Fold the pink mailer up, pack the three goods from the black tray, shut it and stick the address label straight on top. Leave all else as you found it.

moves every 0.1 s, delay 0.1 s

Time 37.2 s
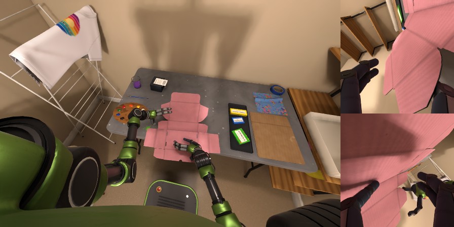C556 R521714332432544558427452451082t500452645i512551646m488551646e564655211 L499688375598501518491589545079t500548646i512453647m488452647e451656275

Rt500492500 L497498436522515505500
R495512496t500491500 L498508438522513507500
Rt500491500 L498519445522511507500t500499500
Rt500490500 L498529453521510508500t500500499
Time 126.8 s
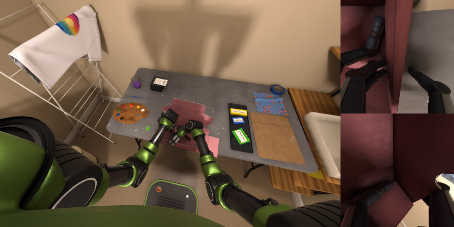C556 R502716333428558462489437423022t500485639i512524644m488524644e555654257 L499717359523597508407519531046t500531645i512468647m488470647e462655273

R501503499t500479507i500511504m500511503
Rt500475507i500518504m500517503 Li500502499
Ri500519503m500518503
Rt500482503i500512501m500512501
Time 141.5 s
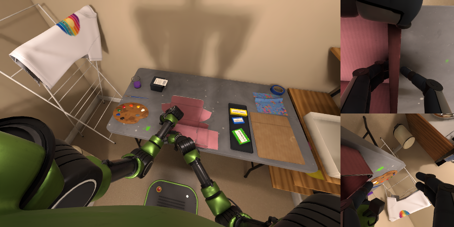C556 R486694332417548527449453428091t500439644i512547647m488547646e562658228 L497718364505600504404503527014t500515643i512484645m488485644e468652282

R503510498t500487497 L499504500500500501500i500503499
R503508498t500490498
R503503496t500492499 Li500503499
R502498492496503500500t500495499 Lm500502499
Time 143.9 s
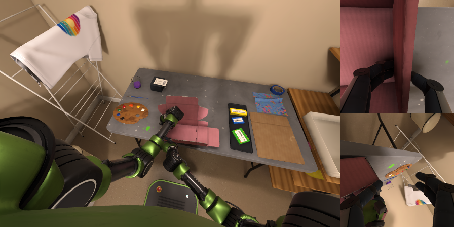C556 R484698329436549560423460451071t500459645i512547647m488547646e565658226 L496719364504600504404502527013t500515642i512486644m488485644e468652284

Rt500479499 Lt500496498
Rt500478499 Lt500496498m500499500
Rt500477499
Rt500477498 Lm500500499
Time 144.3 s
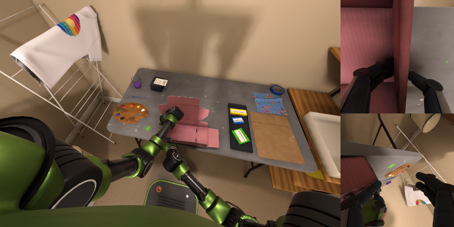C556 R484698329437549560423460451073t500457645i512547647m488547646e566658226 L496719364504600504404502527013t500514642i512486644m488484644e468652284

Rt500476498 Lm500501499
Rt500475498
Rt500475497 Lm500501500
R501519500t500474497
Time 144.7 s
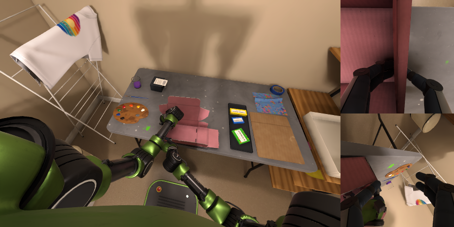C556 R484698329437549560423460451075t500455646i512547647m488547646e566658226 L496719364504600504404502527012t500514642i512486644m488485644e468652284

R501515500t500474497
R501509500t500474497 Lt500497499
R500504500t500475497
R500499501 Lt500498499
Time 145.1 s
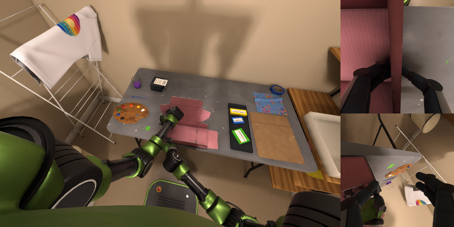C556 R484697328437550559423460451081t500449646i512547647m488547646e566657226 L496719364504600504404502527011t500513642i512485644m488485644e468652284

R502495501 Lt500499499
R503492501t500483496 Li500499500
R503490501t500488497
R501489501t500494498 Lt500500501i500501500
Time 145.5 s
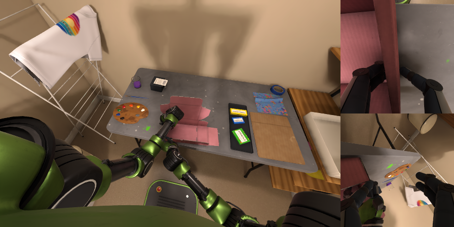C556 R484695327436551557423457453095t500435644i512547647m488547646e566657225 L497719364504600504404503527011t500513641i512484644m488485644e468652283

R500492500t500512502 Lt500501501
R499495499t500518502
Rt500516502
Rt500509501
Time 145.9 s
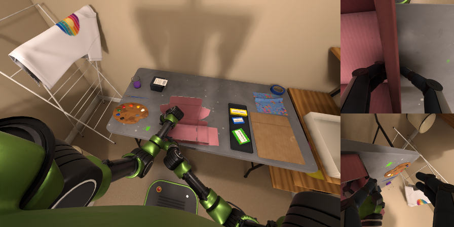C556 R484693327435551557424456453089t500442645i512547647m488547646e566657224 L497719363504600504404503527012t500514642i512484644m488485644e468652282

Lt500501500i500502500
Rt500502500
hold
Li500502501
R499500499
Li500502501
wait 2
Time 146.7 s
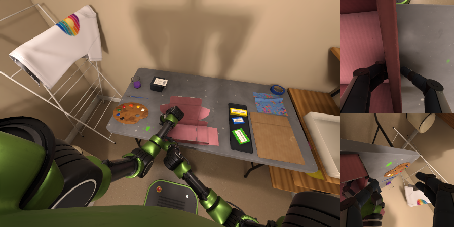C556 R484692327435551557424456453079t500451645i512547647m488547646e566657224 L497719363504600504404503527013t500515642i512485644m488485644e468652282

R503500490500496500500 L499500499t500504502i500497502m500496502
R507500480500491500500 L499498499t500499501i500502501m500501501
R511502473500486500500 L499496499t500492498i500506499m500506499
R513505472500484500500 L499496499t500490497i500507498
R512513479500485500500 L500496499t500506503i500494502m500495502
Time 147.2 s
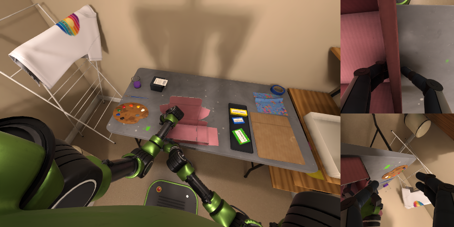C556 R485693323432551553427456448079t500451645i512547647m488547646e570657220 L497719363504600504404503527014t500516643i512485645m488484645e468652282

R508513488500489500500 Lt500511504i500492503
Lt500512504i500492503
Lt500507502i500496501
Lt500501500
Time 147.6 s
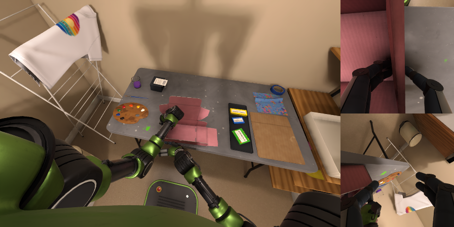C556 R489696317424551541436455437079t500451645i512547647m488547646e572656215 L496718363504600504404502527024t500521646i512479647m488482646e468652282

Lt500497499
Li500501499
R500501499500499500500 L500499499t500497499i500502499
R502504498501497500500 Lt500497499i500503499
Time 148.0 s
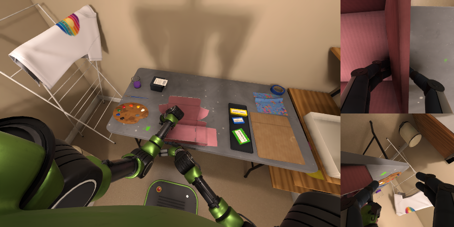C556 R489696317424551540437455437079t500451645i512547647m488547646e572656215 L496718363504600504404502527027t500523646i512477648m488481647e468652282

R504510499502496500500 L500500499t500497499i500504499
R505517501 L500502499t500497499
R505520505 L500504499t500497499i500504499
R504516510 L500505499t500497499i500505499
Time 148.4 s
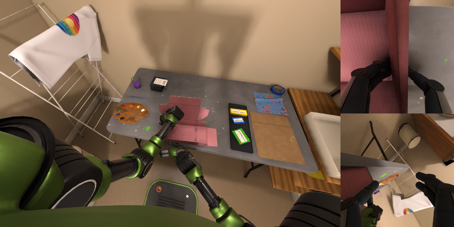C556 R490699317423550538439456434079t500451645i512547647m488547646e572655214 L496718363504600504404502527025t500521646i512478647m488481647e468652282

R503509513 L499506499
R502503513 L499506499
R502501511 Lt500497500
R501500510 Li500505500
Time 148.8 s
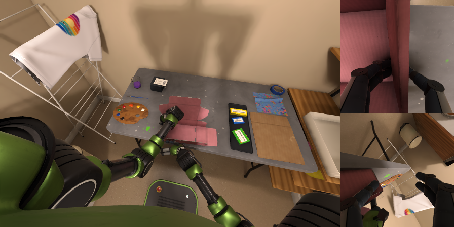C556 R491703322422550538439456434079t500451645i512547647m488547646e570656216 L497719364504600504404503527024t500521645i512479646m488481647e468652283

R501500509 Lt500496500
R501500508 Lt500496499i500505500
R500499507
Li500506500
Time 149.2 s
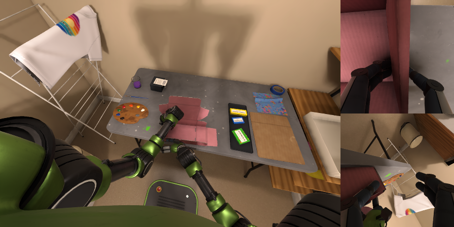C556 R492704324422550538439456434077t500453645i512547647m488547646e568657218 L497719364504600504404503527024t500521646i512479646m488481647e468652283

R499499503t500497500 Lt500495499
hold
Rt500496500
hold
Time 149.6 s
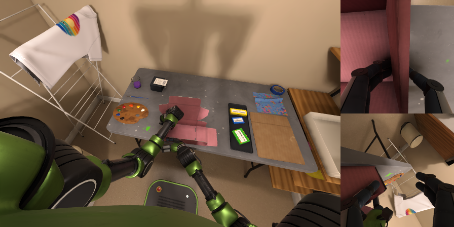C556 R492703325423550538439456434077t500453645i512547647m488547646e567657219 L497719364504600504404503527024t500521646i512480646m488481647e468652283

Rt500496500 Li500507500
Rt500496500 Lt500495498
Rt500495500 Li500504500m500502500
R498500501500500500500 L497503499t500498499i500501500m500505500
R497500501500501500500 L495499500500500500500t500499500i500499500
R495500501500503500500t500495500 L494498500500500499500m500505500
R493500501500504500500 L493497500500500498500t500491497i500507498m500506498
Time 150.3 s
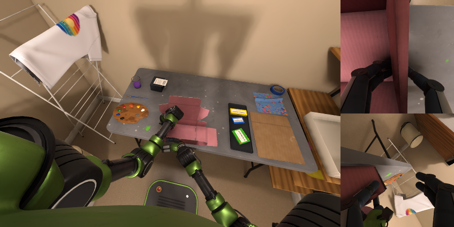C556 R491703325423550539439456434078t500452646i512547647m488547646e567657219 L496719364504600504404503527023t500521646i512479646m488483647e468652283

R491499500500506500500 L494498500500500498500t500479491i500516495m500515494
R490499500500507500500t500499500 L496499499t500469483i500524490m500523488
R489499500501507500500 L498500500501500501500i500521491m500521489
R490500500501507500500t500501500 L500501500501500503500t500478488i500520492m500520490
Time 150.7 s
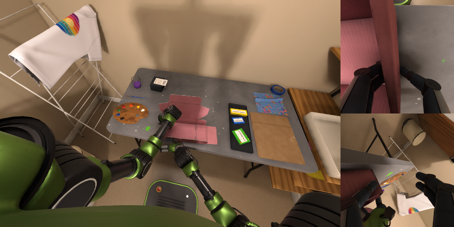C556 R489703325425551543434456438082t500448646i512547647m488547646e568657220 L494718364507600504404505527005t500510642i512487644m488491644e467652281

R493500500t500502500 L501502500502500506500
R496500500500503500500t500503500 L501502499502500507500
R499499500 L500501499501500503500i500518492
L499498499499500496500t500477487
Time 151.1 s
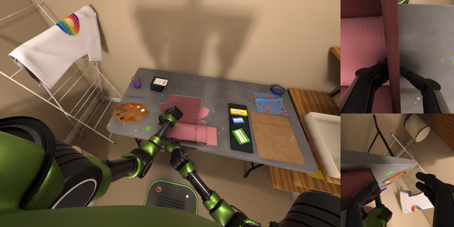C556 R487704326428550548431457442081t500450646i512547647m488547646e567657221 L494719364502600505404500527004t500511642i512489644m488492644e468652282

L498497499499500493500
L499497499
L500500499501500501500
L501501500502500506500
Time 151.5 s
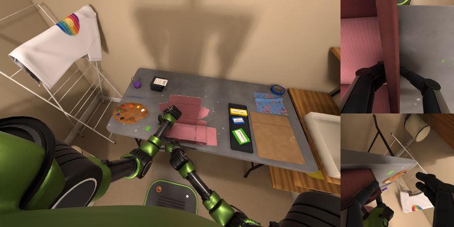C556 R487703326429550549430457443079t500451646i512547647m488547646e567657221 L494719364506600503404505527003t500511642i512489644m488492644e467652281

L502502499503500509500
L502502499503500509500
L501502498502500507500
hold
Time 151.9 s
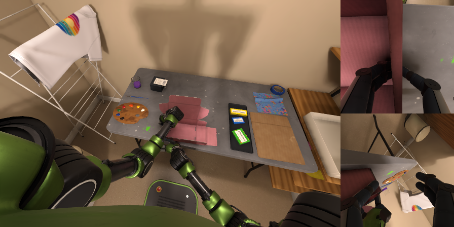C556 R487703326429550549430456443079t500451646i512547647m488547646e567657221 L494719364498600506404497527004t500511642i512489643m488492644e468652282

L500501499501500502500
hold
hold
hold
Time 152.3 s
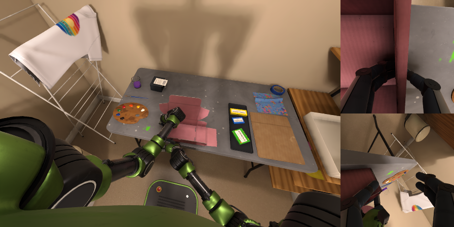C556 R487703326429550549430457443079t500451646i512547647m488547646e567657222 L494719364495600507404493526004t500511642i512490643m488492644e469651283

L499501499
hold
hold
R500499499
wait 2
R499494492500499501500 L500501499499500500500
R499488486500497501500 L499501499498500499500
R499478484501494502500 L499501500497500499500
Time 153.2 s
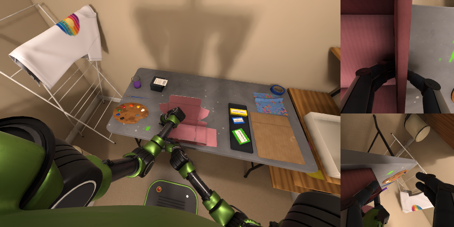C556 R487703326428550548431456443079t500451646i512547647m488547646e567657221 L494719364495600506404494526004t500511642i512490643m488492644e469651283

R501472489501491502500
R503473499501489503500 L500501500498500500500
R505479509501488503500 L500501499
R506489517501488504500
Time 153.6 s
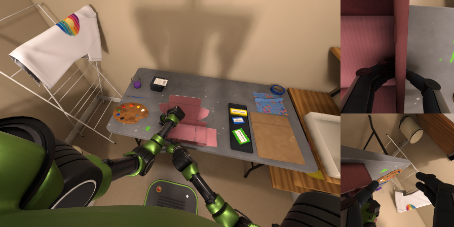C556 R486695322423548542437455436079t500451646i512547647m488547646e570656218 L494719364496600503404495527003t500511642i512490643m488492644e470651284

R506497522501489504500 L499501499500500500500
R504503522
R502506519
R500505512500499500500
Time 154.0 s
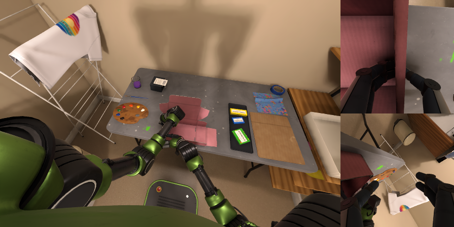C556 R488692327417545533447453429079t500451646i512547647m488547646e565657221 L494719364496600503404496527003t500511642i512490643m488492644e470651284

hold
hold
hold
R497500503
R494501505
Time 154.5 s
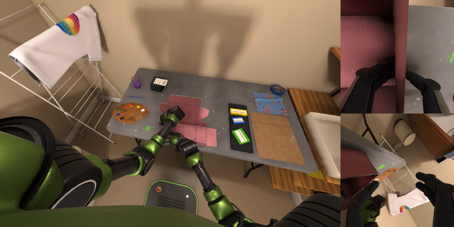C556 R488694331416544531449453428079t500451646i512547647m488547646e563657223 L494719364496600503404496527003t500511642i512490643m488492644e470651284

R493503506
R494505503
R497506501
R499506499
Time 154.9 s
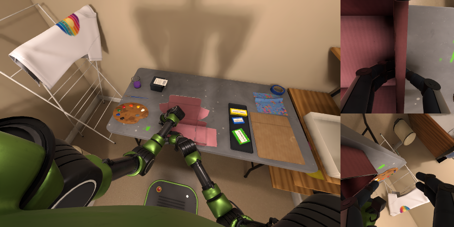C556 R487695333416544531449453428079t500451646i512547647m488547646e562658225 L494719364496600503404496527003t500511642i512490643m488492644e470651284

R500507499
R500509498
R500511498t500498500
R499513498t500496500
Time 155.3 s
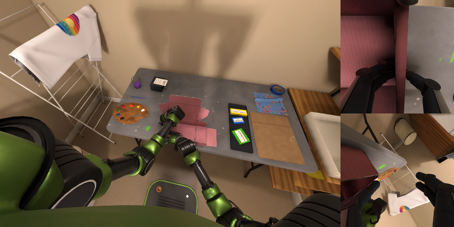C556 R486696334416544532448454428076t500454645i512547647m488547646e562658226 L494719364496600503404495527003t500511642i512490643m488492644e470651285

R499514497t500495500
R499515497t500493500
Rt500491500
R499514496t500490500
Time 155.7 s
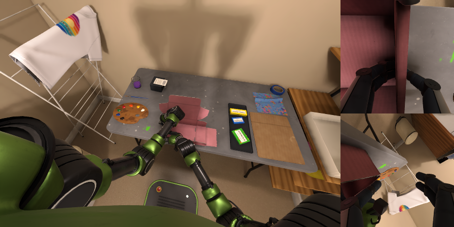C556 R486697334416543534448456427073t500457645i512547647m488547646e562658226 L494719365496600503404495527003t500511642i512490643m488492644e469651285

Rt500488500
Rt500486500
Rt500485500
Rt500484500
Rt500483500
Rt500482500
Rt500481500
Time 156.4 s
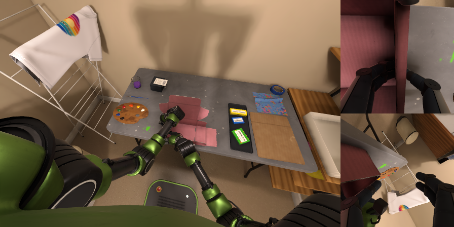C556 R486697335417543534448457426074t500456645i512547647m488547646e562658226 L494719365496600503404495527003t500511642i512490643m488492644e470651285

Rt500481499 L499500500
Rt500480499
Rt500479498
hold
Rt500478497 Lt500486493i500510496m500512494
R499515497t500477497 Lt500497499i500502499m500502499
R499515496t500477497 Lt500501500i500499500m500499500
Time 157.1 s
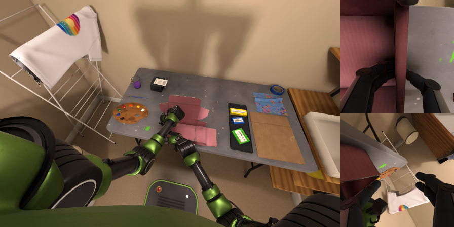C556 R486696334417543534448457427075t500455646i512547647m488547646e562658226 L494719365496600503404495527004t500511642i512490643m488492644e470651286

Rt500477497 L500500499t500501500i500498500m500499500
R500516497t500477497 Li500499500
R500517498t500477497
R501518498
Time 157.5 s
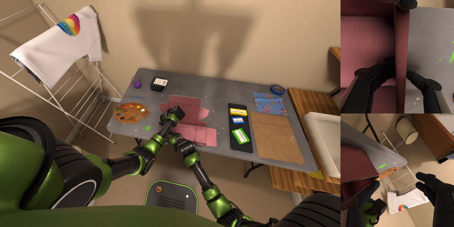C556 R486697334416543534448457426077t500453646i512547647m488547646e563658226 L494719365496600503404495527008t500514643i512487644m488490644e470651286

R501519498t500476496 L499501500
R500520497 Lt500499499
R500520497t500475496
hold
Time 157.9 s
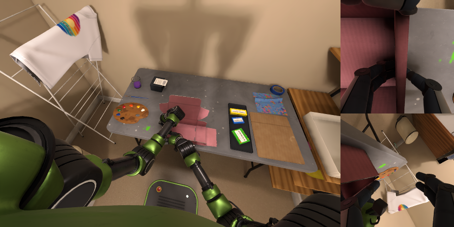C556 R486697335416542534448457426077t500454645i512547647m488547646e563658226 L494719365496600503404495527008t500514643i512487644m488490644e470651286

Rt500474496
hold
Rt500473496
hold
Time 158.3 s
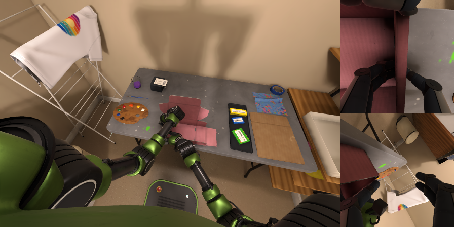C556 R486697335416542535448458426077t500453645i512547647m488547646e563658226 L494719365496600503404495527008t500514643i512487644m488490644e470651286

hold
Rt500472495 Lt500498499i500501499m500501499
hold
Rt500472495 L499501502
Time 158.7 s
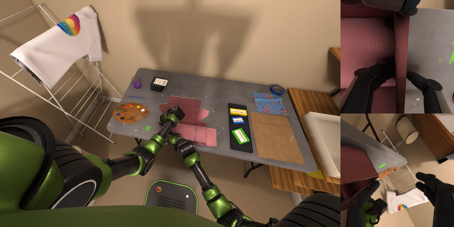C556 R486697335416542535448458426078t500453645i512547647m488547646e563658226 L494719365496600503404495527008t500514642i512487644m488490644e470651286

Rt500472495 Lt500499500i500501500
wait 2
Rt500473495
hold
Li500502500
R502518497t500468493i500505500m500505500 Lt500498500i500501501m500502500
R502511497t500467493 L499500501t500486494i500510497m500511496
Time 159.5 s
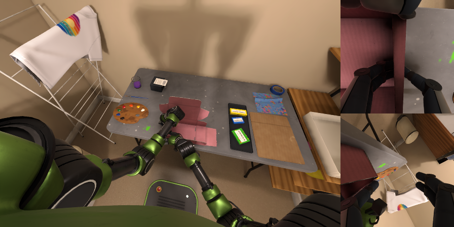C556 R486697335416542535448458425079t500451645i512547647m488547646e563658226 L494719365496600503404495527008t500513642i512487644m488489644e470651286

R502505497 L499500501t500476487i500518492m500519491
R502499498t500468492i500502500m500502500 Lt500477487i500519491m500520490
R506494497 Lt500478487i500521490m500521490
R516490493
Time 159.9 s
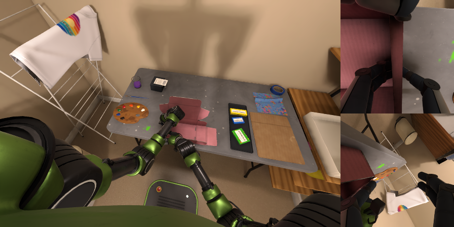C556 R486695333416543533449456426092t500443646i512552647m488552647e563658226 L494719365496600503404496527004t500509642i512487644m488490644e470651285

R530489485495502500500t500481493 L499499499i500522490
R546488478494505499500t500503500
R557488473492508498500t500521506
R564489472490510497500t500524506
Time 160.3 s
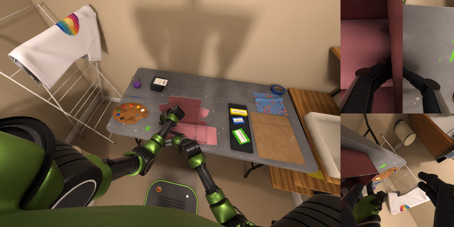C556 R494692329417545532447453430114t500421639i512552647m488552647e565657218 L494719364496600503404496526003t500510642i512488644m488491644e469651284

R567488475488511497500t500517504
R568488478487511498500
R569488481486511499500 L500501499
R570489483485512500500 L500501496500502500500
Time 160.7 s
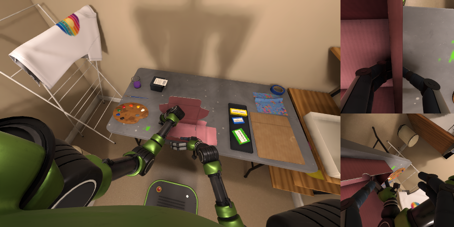C556 R517688321422552536438446443091t500445645i512552647m488552647e564654206 L494719364496600503404496526003t500510642i512488644m488491644e469651284

R571490485484512500500 L499500491500503500500
R572494487484511502500 L499500486500505500500
R572497490483510504500 L499499482500507500500
R573501493483509506500 L499500480500508500500
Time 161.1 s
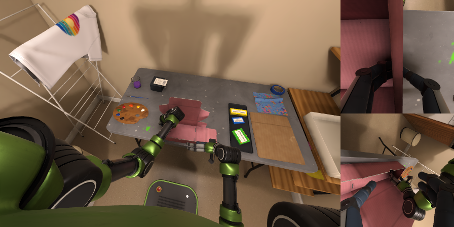C556 R541685315427558536432437462090t500445646i512552647m488552647e555654204 L494719362497600503404496529003t500510642i512488644m488491644e468652282

R574503497483507508500 L499500480501508500500
R575504500484505509500 L499500482501507501500
R566503501486504509500 L499500486500505501500
R544501501491502506500 L500500491
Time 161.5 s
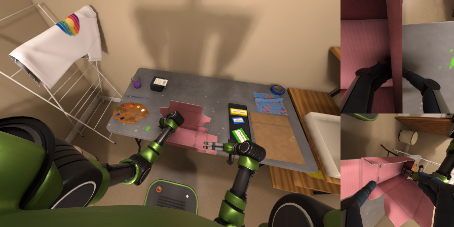C556 R565685314425557532436426481090t500445646i512552647m488552647e553657220 L494719355497600503407496537003t500510642i512488644m488491644e465654275

R521500500 L499500496500501500500
hold
R500499499
R499499499500500500500 L499499499
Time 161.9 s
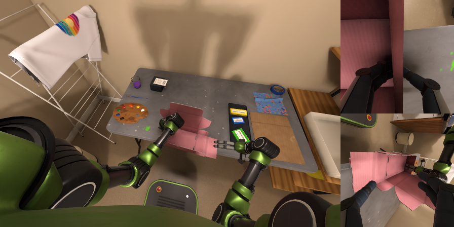C556 R576686314422555529440421488090t500445646i512552647m488552647e557658229 L493719353497600503408496539003t500510642i512488644m488491644e464655273

hold
hold
hold
hold
hold
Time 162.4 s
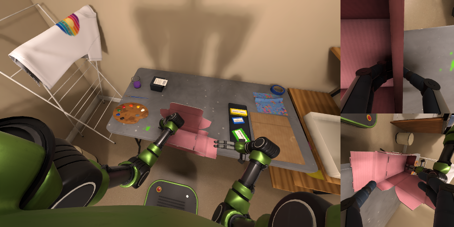C556 R576685314422555529440421488090t500445646i512552647m488552647e558658229 L494719353497600503408496539003t500510642i512488644m488491644e464655273

L499499497
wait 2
L500499499
hold
Lt500478488
Lt500479489i500520490
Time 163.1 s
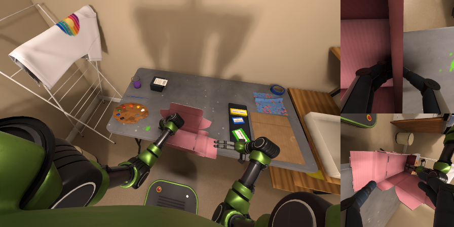C556 R576686314422555529440421488090t500445646i512552647m488552647e558658229 L494719353497600503408496539003t500510642i512488644m488491644e464655272

Lt500490495i500510496m500510496
L500499499t500500499i500500501m500500501
Lt500501500i500498500m500498500
Lt500502500i500497500m500497500
L500497499t500502500i500496500m500496500
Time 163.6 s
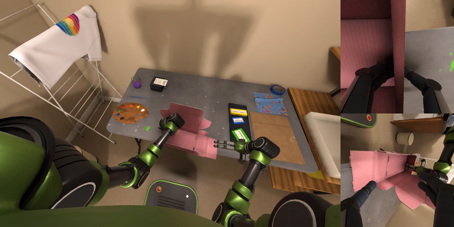C556 R576686314422555529440421488090t500445646i512552647m488552647e558658229 L494719353497600503408496539008t500513642i512487645m488489645e464655272

L500495499t500510501i500490501m500488501
L500484499t500515502i500489501m500486501
L500470499t500512502i500490501m500488501
L500456500t500507502
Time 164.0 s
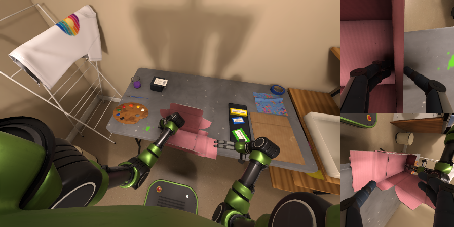C556 R576686314422555529440421488090t500445646i512552647m488552647e558658229 L494717353497600503408496539025t500521644i512479646m488480646e464655272

L499449499t500503501m500496500
L499452499
L499462499m500499500
R499497499504502499500 L504475496499503494500
